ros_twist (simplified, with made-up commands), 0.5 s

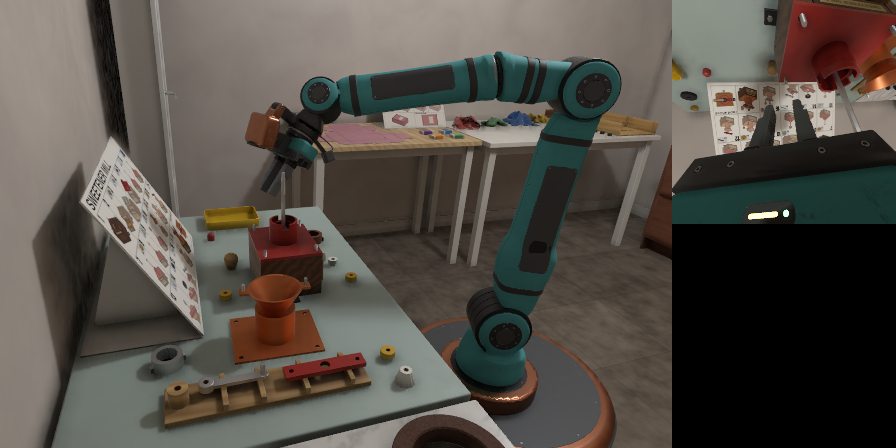R 597 -236 180, 61 10 -79, -16 99 1, 25. Base. Camera 957 650 506, -47 -79 -39, -87 50 4

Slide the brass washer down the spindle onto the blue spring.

twist: {linear: {x: 0.131, y: -0.223, z: -0.056}, angular: {x: 0.02, y: -0.07, z: 0.01}}
gripper: {position: 0.038}
cmd_vel: {linear: {x: 0.000, y: 0.000}, angular: {z: 0.000}}
